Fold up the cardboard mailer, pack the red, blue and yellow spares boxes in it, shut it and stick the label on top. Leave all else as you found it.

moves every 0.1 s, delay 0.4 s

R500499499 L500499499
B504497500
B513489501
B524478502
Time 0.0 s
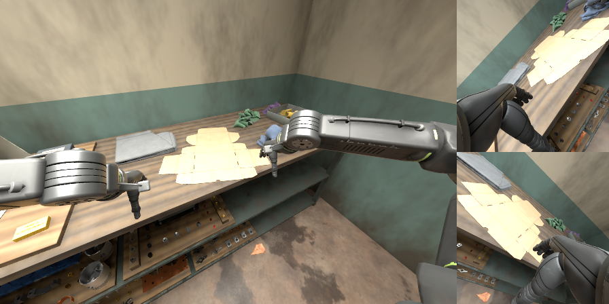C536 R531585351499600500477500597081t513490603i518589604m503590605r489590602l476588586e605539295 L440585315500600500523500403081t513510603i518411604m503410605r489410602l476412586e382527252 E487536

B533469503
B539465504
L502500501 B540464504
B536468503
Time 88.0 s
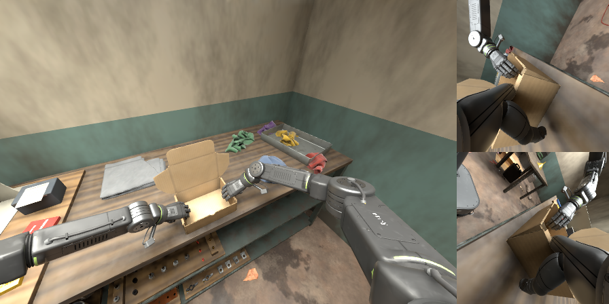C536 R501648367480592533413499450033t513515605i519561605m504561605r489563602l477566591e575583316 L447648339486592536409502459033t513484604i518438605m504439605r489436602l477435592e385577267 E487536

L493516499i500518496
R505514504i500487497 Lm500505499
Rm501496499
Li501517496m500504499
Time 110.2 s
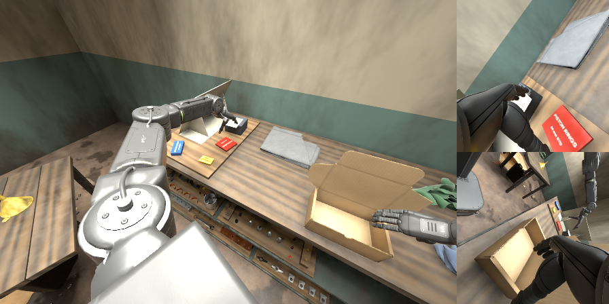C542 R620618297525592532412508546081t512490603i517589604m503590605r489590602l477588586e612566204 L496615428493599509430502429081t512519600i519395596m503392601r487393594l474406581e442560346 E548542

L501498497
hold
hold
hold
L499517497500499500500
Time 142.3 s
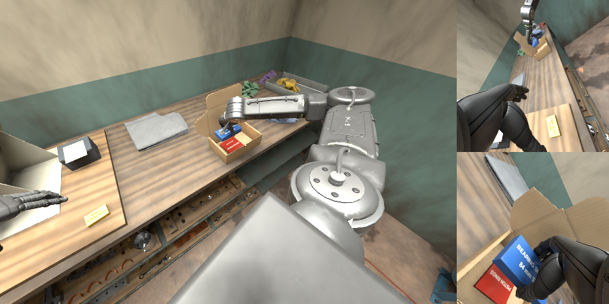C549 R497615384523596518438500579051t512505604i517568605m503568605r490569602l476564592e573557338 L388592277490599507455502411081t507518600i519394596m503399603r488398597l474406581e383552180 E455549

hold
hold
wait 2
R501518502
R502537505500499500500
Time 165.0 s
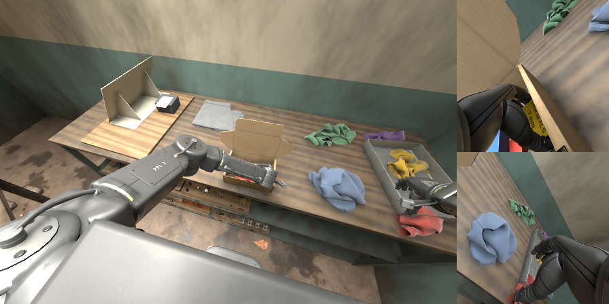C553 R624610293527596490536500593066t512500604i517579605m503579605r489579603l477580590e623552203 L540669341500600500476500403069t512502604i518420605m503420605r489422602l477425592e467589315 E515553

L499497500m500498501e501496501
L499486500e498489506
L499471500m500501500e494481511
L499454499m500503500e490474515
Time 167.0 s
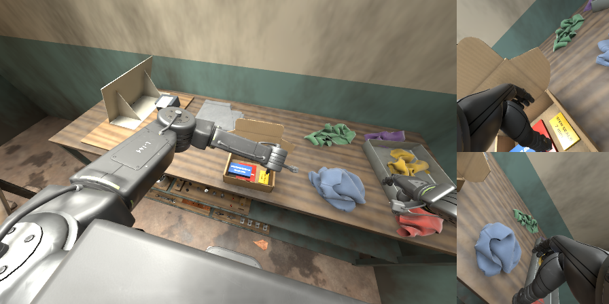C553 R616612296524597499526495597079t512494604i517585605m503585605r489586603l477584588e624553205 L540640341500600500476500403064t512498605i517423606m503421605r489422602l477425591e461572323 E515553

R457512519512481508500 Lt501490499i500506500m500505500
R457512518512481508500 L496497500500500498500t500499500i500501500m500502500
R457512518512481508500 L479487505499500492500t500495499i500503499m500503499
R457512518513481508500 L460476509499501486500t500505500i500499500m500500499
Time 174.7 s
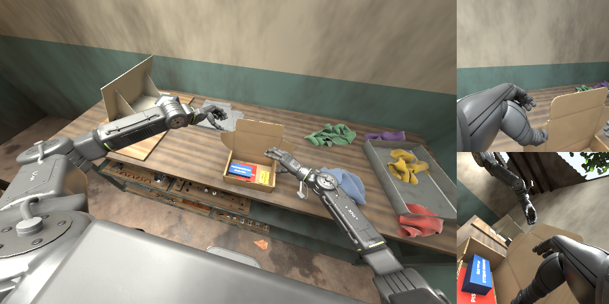C553 R543638342448570549450428548081t512490603i517587605m503589605r489590602l476588586e594613239 L492605369569572495479514403044t513489604i518432606m503432605r489432602l477430592e397577302 E515553

hold
hold
hold
hold
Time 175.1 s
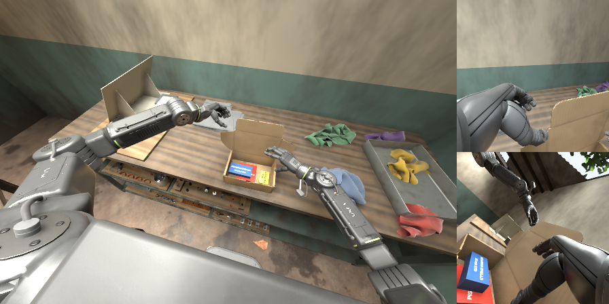C553 R544639344448570549450428548081t512490603i517587605m503589605r489590602l476588586e593614241 L495605372569572496480514403044t513489604i518432606m503432605r489432602l477430592e400579304 E515553

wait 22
R501503501 L510500500502502500500
R501507503 L520500501502504501500
R502509505 L527500499503505501500
R502510505 L529499497502505502500
R502509505 L529499493502504503500
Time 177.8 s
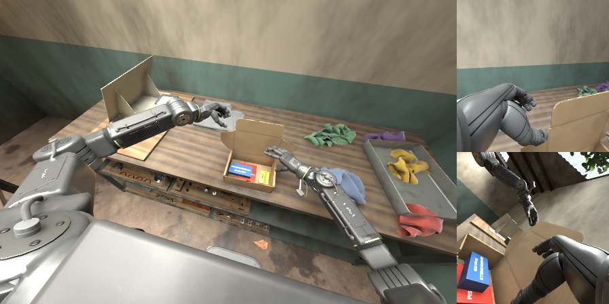C553 R544639344448570549450429548081t512490603i517587605m503589605r489590602l476588586e593614241 L495605372569572496479515403044t513489604i518432606m503432605r489432602l477430592e401579304 E515553

R501507504 L528498490502504503500
R500505503 L527499487502503504500
R501504502 L527498485501503504500
R500504501 L528499483501502505500e519502510
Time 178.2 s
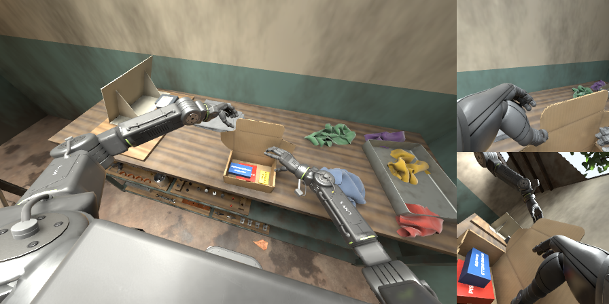C553 R544642346448570549450428548081t512490603i517587605m503589605r489590602l476588586e590615243 L505605371567574494473516405044t513489604i518432606m503432605r489432602l477430592e407581308 E515553

R500504501t499498499 L528498481500502506500
Rt498497499 L526497475498501510500
L523495468497501513500
Rt497496498 L518495462498501516500
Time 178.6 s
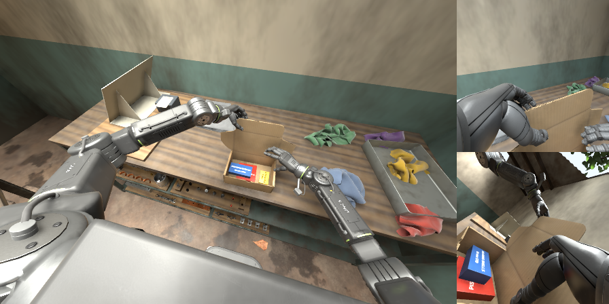C553 R545643347448570549450429549081t514491604i517587605m503589605r489590602l476588586e590615244 L513605368564577493470517406044t513489604i518432606m503432605r489432602l477430592e412583311 E515553

Rt496495498 L512498460500502518500
L506503463504504518500
Rt497494498l497501500 L502509467508505518500
Rt500491497l496502499 L498518471511508516500i500503499m500502500r501501500
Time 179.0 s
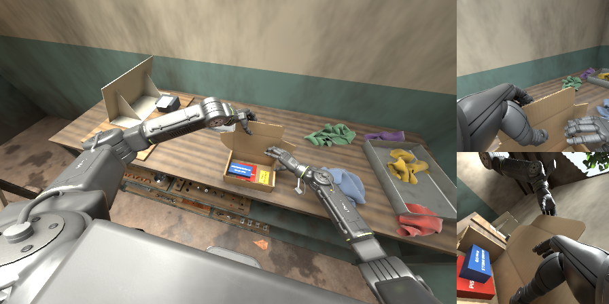C553 R545643347449571549449429549081t515492604i517587605m503589605r489590602l476587586e590615245 L521605359554583490467511406045t513489604i517432606m503432605r489432602l477430592e418582315 E515553

Rt502490497l495502499 L496526474512510514500i501504499m500503500
Rt502490497l494503499 L495534481512510511500i500505500m500503501e497509495
Rt500493497 L496537489513507508500i500505500e497513493
Rt500497499l495504498 L499537498514502504500i500506500e501517492
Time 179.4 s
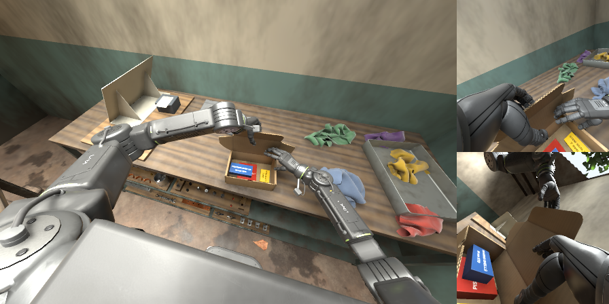C553 R545644347449570550449428548081t509495604i517587605m503589605r490590602l480587586e589615244 L523606347536593494462509408047t513489604i517430606m503431605r489432602l477430592e423581317 E515553

Rt500503501l496504497 L501534503514499502500m500499500
Rt500504502 L502524504510498501500i500505500
Rt500504502l498505497 L501510502505499500500
R500497499 L495488499500501494500
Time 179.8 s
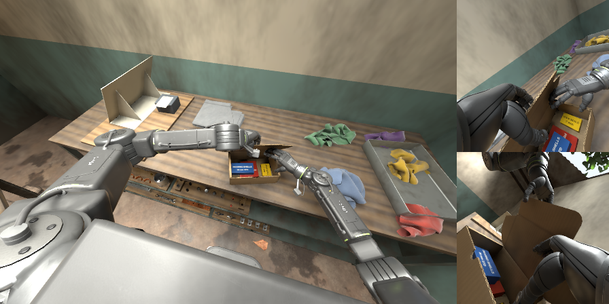C553 R545645347448570549450428548081t511485601i517587605m503589605r489590602l477586587e589615244 L521616342524597506452517414045t513489604i518431605m503433606r490432602l477430592e423583316 E515553

R500495498t502501500 L488469498497502488500
R498487493l498505497 L479455502494501485500
R496481486t501500500l500502498 L470452507493500485500i500503500
R494481478500502500500l502498501 L459459509494499484500e451473484
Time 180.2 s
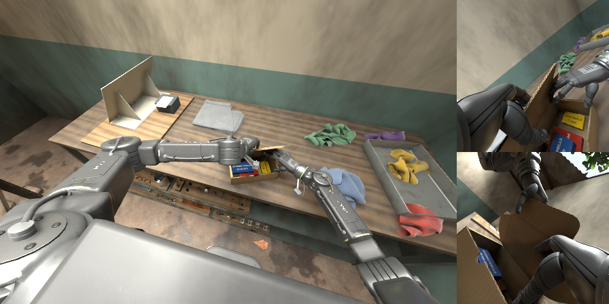C553 R545644347448570549450428548081t511489603i517587605m503589605r489590602l475586587e589615244 L522623344524596517453527416044t513489604i518433605m503432606r490432602l477430592e424588314 E515553

R493485473500505500500 L449470509495498483500
R493490470500508500500l502497502 L442480507497496483500i500500501
R493494471501509500500l501497502 L442488504499496485500i500498500
R495497479l501499501 L458494502500497490500i500497500
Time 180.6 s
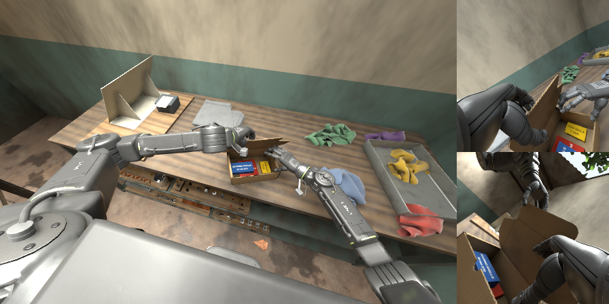C553 R544640344449570550450429549081t513490603i517587605m503589605r489590602l474591584e591614242 L515609345539591511457529414043t513489604i518435605m503432606r490432602l477430592e414583312 E515553

R497499488 L478498500
hold
hold
hold
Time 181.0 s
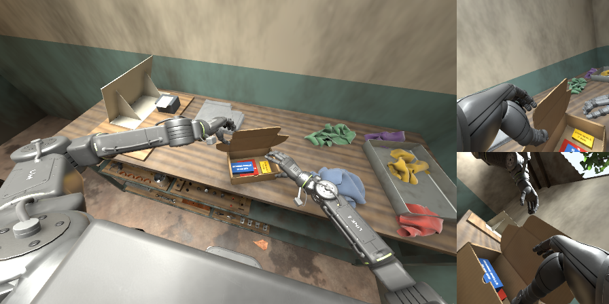C553 R542637335454570554454429553081t513490603i517588605m503589605r489590602l476587586e597612232 L497602348555583510467533412044t513489604i518434606m503432606r490432602l477430592e395575301 E515553

hold
hold
hold
R500499499
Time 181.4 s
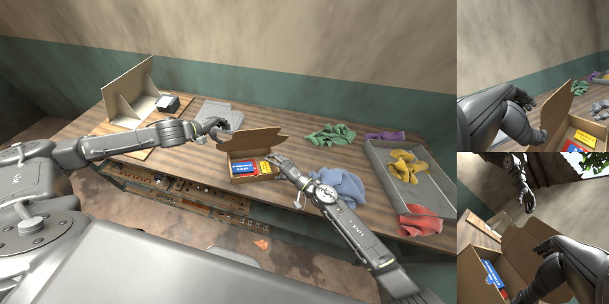C553 R542637334454570555455428553081t513490603i517588605m503589605r489590602l477588586e598612229 L494602348557581511468534412044t513489604i518433605m503432606r490432602l477430592e390573296 E515553

R500499499
hold
hold
hold
R507498503497507503500t500508501i500497500m500497500r500496500l500498501 L496505505498497498500t500496500i500503500m500504500r500503500l500502500
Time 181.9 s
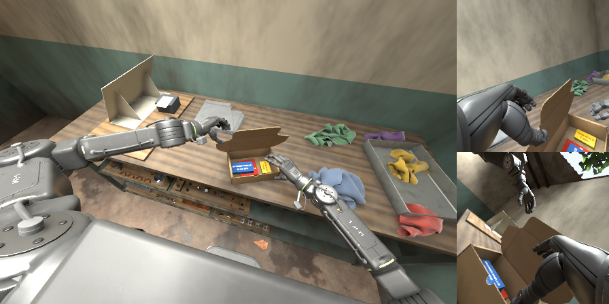C553 R542637334454570555455428553081t513490603i517588605m503589605r489590602l477588586e598612230 L494602348557581511468534412044t513489604i518433605m503432606r490432602l477430592e390573296 E515553

R513496507494514506500t500513501i500491500m500491500r500490500l500494503 L492510512496495497500t500495500i500505500m500506500r500505500l500504500
R518494510492519508500t500515501i500489500m500488500r500487500l500492504 L489515517494493497500t500495500i500505500l500504500
R519493511492520508500t500513500i500492499m500488500r500487500 L489516518493493497500t500496500i500505500m500506500r499505500l500504500
R520493511492521508500t500513500i500491499m500488500r500487500l500494503 L489516517494493497500t500496500i500504500r499504500l500504500
R521494510491521508500t500513500i500488500m500488500r500487500l500492502 L489515517494493497500t500496500i500503500l500504500
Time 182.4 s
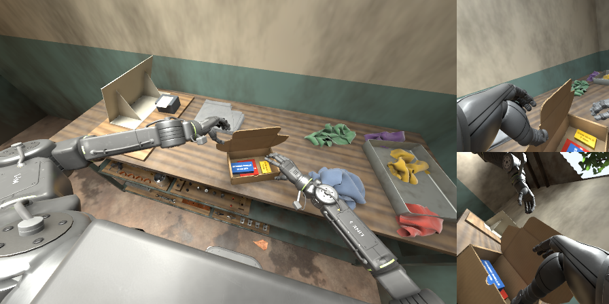C553 R543637334455570555458429556080t513494604i517585606m503588605r489587602l477586587e600611230 L493602349558581511470533411041t513488604i518434605m503434606r490434602l477431592e390574296 E515553

R522495509490522508500t500507500i500487500m500488500r500488500l500490502 L489514517494493496500i500502500r500502500l500503500
R521495509490521508500t500504500i500489500m500489500r500495500l500488500 L489514517494493496500t500492498i500505499m500502499
R520496509491521508500t500503500i500495500m500495500r500495500l500489500 L489514516494493497500t500499500i500501500m500500499
R519495510491521507500i500497500m500496500l500496500e503490514 L489514516494493497500i500499500m500499500
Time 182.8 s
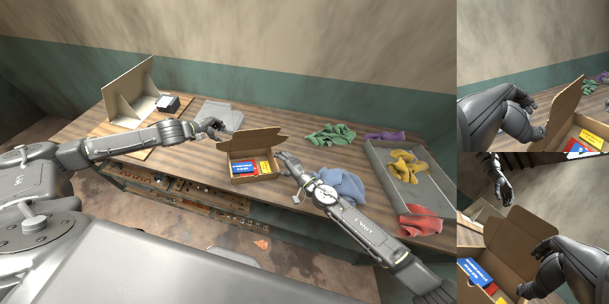C553 R548635338461571558477431569052t513509604i517574605m503574605r489572602l477579590e608602235 L490607354560579509477528407031t513483604i518440605m503440606r489439602l477436592e390575296 E515553

R519495510491521507500t500499500i501500500m500499500l500496500e502491515 L489514516494494497500
R518495511491521507500t500505499i500496499m500497499l500498500 L489514516494494497500
R518495511491521508500t500502500i500499500m500499500l500499500 L489514517495493497500
R518494511491521508500t500505499i500498500m500499500l500499500 L489514517495493497500
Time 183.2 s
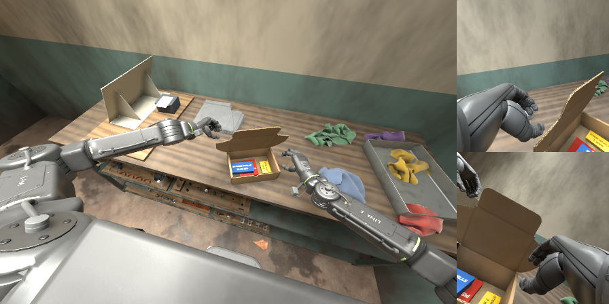C553 R557633342469575559506440580030t513518605i517560605m503561605r489561602l477563592e613594241 L486613361563577508487521403023t513478604i518443605m503442605r489441602l477439592e391577296 E515553

R519494510491521508500t500499500i500502500m500501500 L490514516494493497500
R519493511491521508500i500501500 L490515516494493497500
R519494511491521508500 L489515517494493497500
R520493511491521508500 L489515517494493497500e507502506
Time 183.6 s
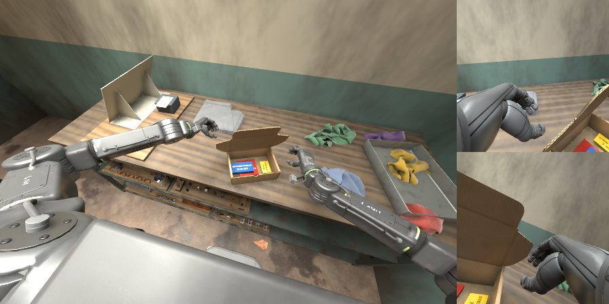C553 R563632346476578558528449581025t513520604i518557605m503558605r489559602l477561592e613592244 L482617366565575507494515401026t513480604i518441605m503441605r489441602l477439592e392578296 E515553

R521494511491521508500 L489515518494493496500e507501507
R519494511491519507500 L489514517494493497500
R513495508494514505500 L492510512496495498500
R507497503
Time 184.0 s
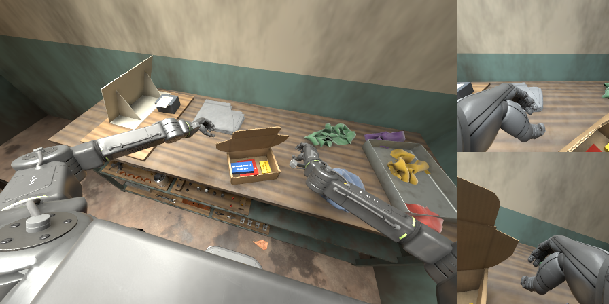C553 R570630351483583554555463575027t513520604i518559605m503559605r489559602l477561592e611592250 L478623373568573507503507400026t513480604i518441605m503441605r489441602l477439592e394580297 E515553

hold
hold
R500499499 L500499498
hold
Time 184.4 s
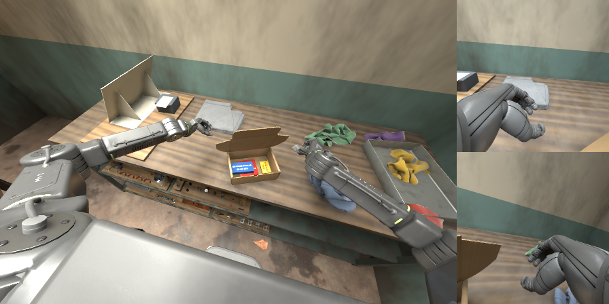C553 R576628354486586549571474566027t513520604i518559605m503559605r489559602l477561592e609592254 L475628378570571507510501400026t513480604i518441605m503441605r489441602l477439592e395580299 E515553

hold
hold
R501500500
hold
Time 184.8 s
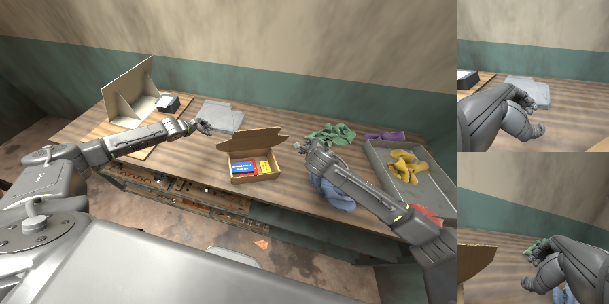C553 R577628354487586549573475564027t513520604i518559605m503559605r489559602l477561592e608592255 L475628379570571508511500401026t513480604i518441605m503441605r489441602l477439592e396580299 E515553

hold
hold
R489499494499492500500e504494499
R479499490497484501500
R472500486496479501500
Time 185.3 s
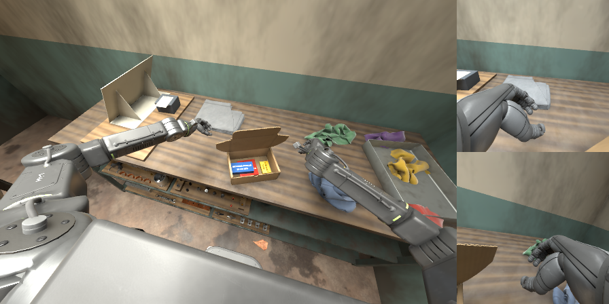C553 R577628354487586549573475564027t513520604i518559605m503559605r489559602l477561592e608592255 L475628379570571508511500401026t513480604i518441605m503441605r489441602l477439592e396580299 E515553

R470501485496477501500
R469501485496476501500
R469502485496476501500
R469503485496476502500
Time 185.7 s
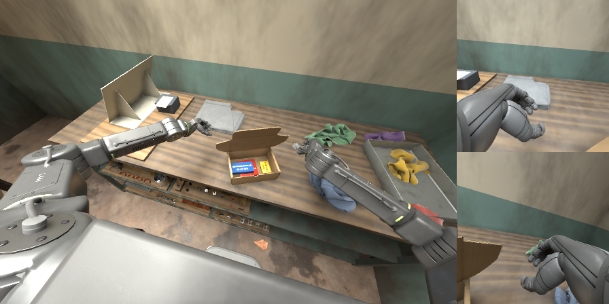C553 R574628353483587547568476570027t513520604i518559605m503559605r489559602l477561592e609591254 L475628379570571508511500401026t513480604i518441605m503441605r489441602l477439592e396580299 E515553

R469504485496476502500
R470506485496476502500
R470508486496476501500e502489509
R469511486495476501500
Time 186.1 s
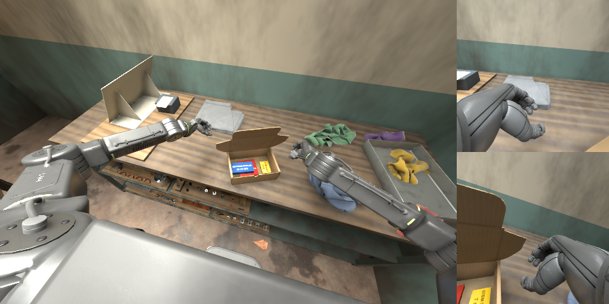C553 R563629348471589536547480586027t513520604i518559605m503559605r489559602l477561592e612588253 L475628379570571508511500401026t513480604i518441605m503441605r489441602l477439592e396580299 E515553

R469515486495476501500
R470526486496478502500
R474537488497481502500
R482545491498487501500
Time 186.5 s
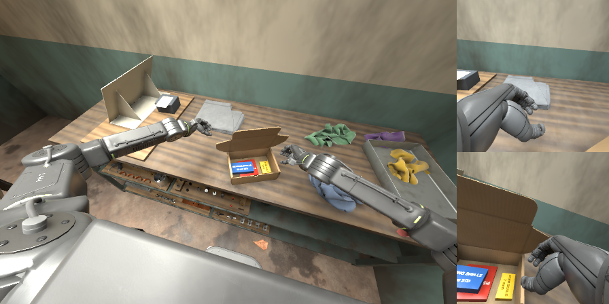C553 R551632342461590521518485597027t513520604i518559605m503559605r489559602l477561592e613584255 L475628379570571508511500401026t513480604i518441605m503441605r489441602l477439592e396580299 E515553

R492547495
R497545497
R500539498
R500526498500500500500
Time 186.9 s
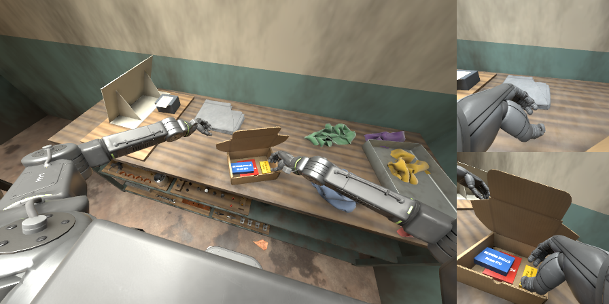C553 R542639338457590507496490599027t513520604i518559605m503559605r489559602l477561592e611585258 L475628379570571508511500401026t513480604i518441605m503441605r489441602l477439592e396580299 E515553

hold
hold
hold
hold
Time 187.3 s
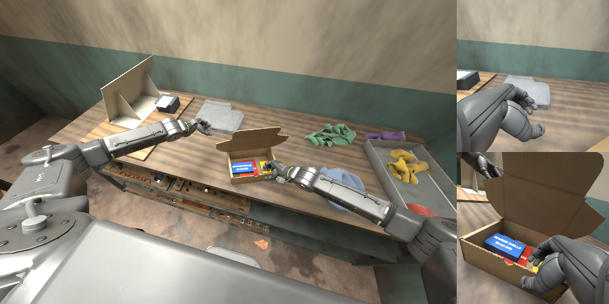C553 R540655337456590504490491599027t513520604i518559605m503559605r489559602l477561592e607591259 L475628379570571508511500401026t513480604i518441605m503441605r489441602l477439592e396580299 E515553

Rt500504500i500496500m500496500r500496500l500495500
hold
Ri500496500m500496500r500495500l500495500
Rt500503500i500496500m500496500r500495500l500495500
Rt500503500i500496500m500496500r500495500l500495500
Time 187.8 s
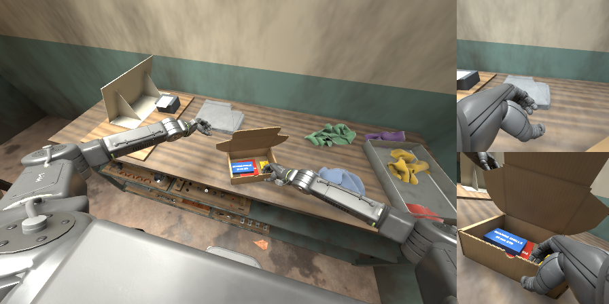C553 R540658337456590504490491599027t513520604i518559605m503559605r489559602l477561592e606592259 L475628379570571508511500401026t513480604i518441605m503441605r489441602l477439592e396580299 E515553

Rt500503500i500496500m500496500r500495500l500495500
Rt500503500i500496500m500496500r500495500l500495500
Rt500503500i500496500m500496500r500495500l500495500
Rt500504500i500496500m500496500r500495500l500494500
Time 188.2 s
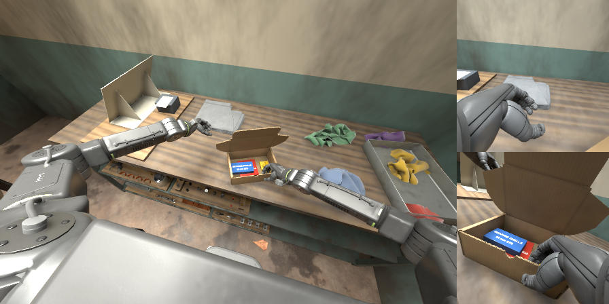C553 R540658337456590504490491599018t513524604i518554605m503555605r489554602l477555592e606592259 L475628379570571508511500401026t513480604i518441605m503441605r489441602l477439592e396580299 E515553

Rt500504500i500495500m500496500r500495500
Rt500504500i500495500m500496500r501500500l500499500
Rt500504500i500495500m500495500r500501500
Rt500504500i500497500
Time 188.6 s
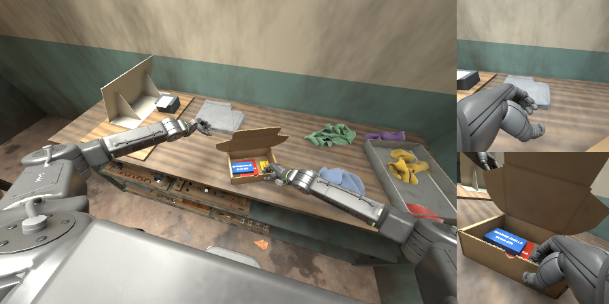C553 R540658337456590504490491599009t513527604i518549605m503549605r489548602l477548592e606592259 L475628379570571508511500401026t513480604i518441605m503441605r489441602l477439592e396580299 E515553

Rt500505498i500496498m500499499r500499499l500498499
Rt502517493i499489495m500496497r501497499
Rt503527485i498484491m501493495r501496498l501498499
Rt504529484i498483491m501492495
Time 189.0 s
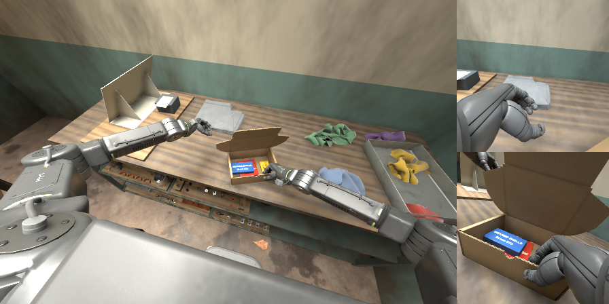C553 R540658337456590504490491599001t513531604i518545606m503545605r490546602l477546592e606592259 L475628379570571508511500401026t513480604i518441605m503441605r489441602l477439592e396580299 E515553

Ri498483491m501492496
hold
Ri498482491
hold
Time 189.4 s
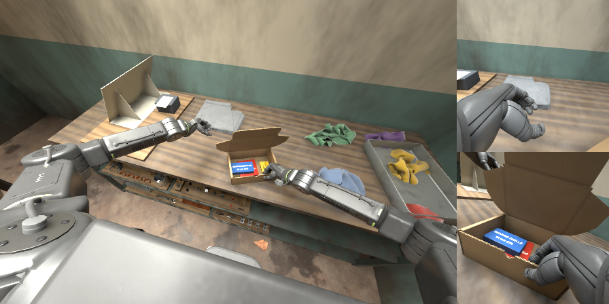C553 R540658337456590503490491599000t513534604i519543605m504544604r490545602l477545592e606592259 L475628379570571508511500401026t513480604i518441605m503441605r489441602l477439592e396580299 E515553

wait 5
R498499496500503500500
R495499491500507500500
R493499486500510500500
R492499483500513500500
R491499483500514500500
R491499484501514500500e491520481
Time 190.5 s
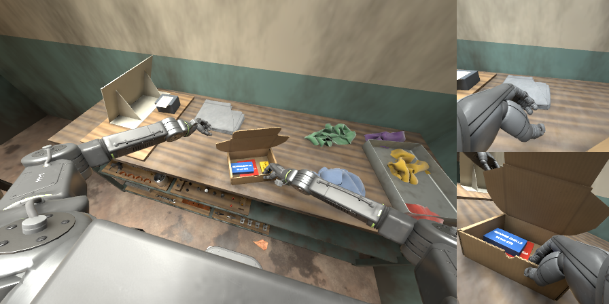C553 R539658336456590504491491599000t513534604i518543605m505544605r490545601l477545592e606593259 L475628379570571508511500401026t513480604i518441605m503441605r489441602l477439592e396580299 E515553

R490499484501514500500
R490499484501513500500
R489499485500513501500
R490499485500514501500
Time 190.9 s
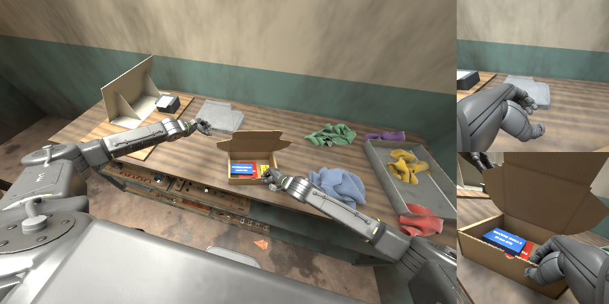C553 R536658331458590511507491599000t513534604i518543605m505544605r490545602l477545592e603602250 L475628379570571508511500401026t513480604i518441605m503441605r489441602l477439592e396580299 E515553

R492499488500512500500
R495499492
R498499496
hold
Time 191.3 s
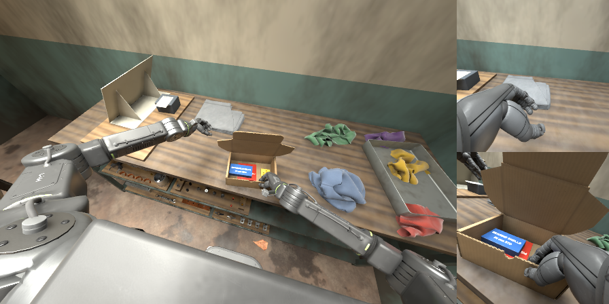C553 R533658327459590517520491598000t513534604i518543605m505544605r490545602l477546592e600606245 L475628379570571508511500401026t513480604i518441605m503441605r489441602l477439592e396580299 E515553

hold
hold
hold
hold
